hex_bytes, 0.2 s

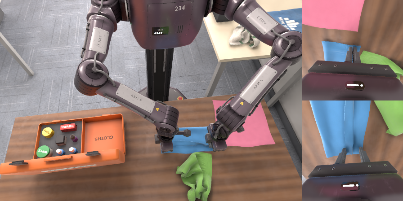R 46 924 300, 0 100 0, 12 0 -99, 40. L 261 919 300, 0 100 0, 11 0 -99, 2. Base. Camera 939, -1 86 51, 100 2 0

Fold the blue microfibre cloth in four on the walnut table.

800800800800800800A327FC8067F881C809800FFF800800800
